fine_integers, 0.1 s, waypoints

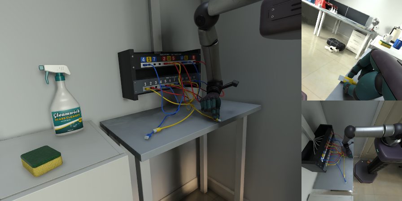R 362 -8 798, -40 35 -85, -21 87 45, 1, tips 17 36 124, 15 62 126, 6 43 74, -10 40 66, -21 39 59. Base. Camera -40 586 1031, 82 -53 -20, -56 -83 -8
36247,-781,79808,4168,-26910,-5917,145,1674,3594,12367,1522,6162,12626,650,4317,7385,-959,4006,6599,-2132,3919,5937,0,0,0

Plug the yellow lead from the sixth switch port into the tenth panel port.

36189,-698,79635,4176,-26900,-5936,0,1577,3780,12260,1622,5378,12315,621,4304,7227,-959,4006,6350,-2132,3919,5787,11,0,1
